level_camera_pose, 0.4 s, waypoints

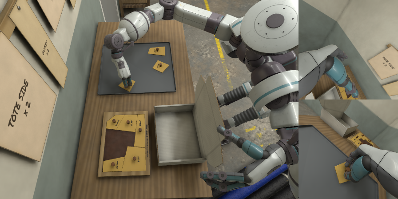R -149 941 659, 0 100 -1, 27 -1 -96, 17, tips 22 40 153, 34 78 154, 9 76 154. L 184 550 133, -83 33 45, 43 -15 89, 119, tips 21 14 152, 30 -130 154, 6 -130 154. Base. Camera 1834, -1 87 49, 100 1 0
R463735415500600499527499404017t500500500i500500500m500500500 L546637283417533545543485589119t500500500i500500500m500500500 B500500500

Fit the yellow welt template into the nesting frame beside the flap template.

R463736415500600499527499404000t500506500i500493500m500491500
